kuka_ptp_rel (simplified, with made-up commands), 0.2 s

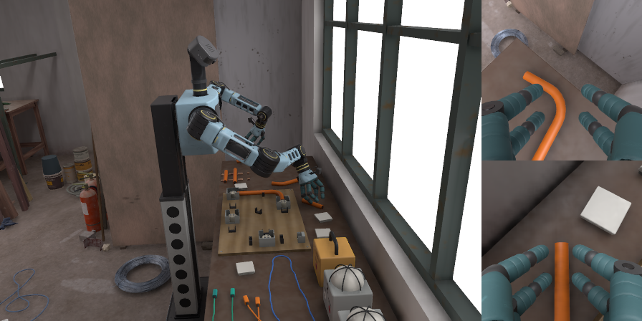R joints 57 14 -84 77 -149 92 22, 532 -101 42, 34 -37 -87, -73 -69 0, 25, tips 19 -22 130, 19 20 130, -19 20 130, -19 -20 130. L joints 64 94 -90 115 -113 93 66, 276 511 120, -32 38 -87, 76 65 0, 42, tips 19 29 131, 19 -29 131, -19 -28 131, -19 29 131. Torso joints 775. Base. Camera 233 -1665 832, -1 94 -35, 100 -1 -6

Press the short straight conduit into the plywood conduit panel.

R: PTP_REL {A1 0.86, A2 -0.19, A3 -2.29, A4 -1.08, A5 1.29, A6 -1.66, A7 1.13}
R: GRIP(34.5)
R: SET_thumb({thumb_x 0.0, thumb_y -4.2, thumb_z 1.6})
R: SET_index({index_x 0.0, index_y 6.3, index_z 2.3})
R: SET_middle({middle_x 0.0, middle_y 6.3, middle_z 2.3})
R: SET_ring({ring_x 0.0, ring_y -6.3, ring_z 2.3})
L: PTP_REL {A1 -0.05, A2 -0.04, A3 -0.06, A4 -0.03, A5 -0.04, A6 -0.09, A7 0.05}
L: GRIP(42.3)
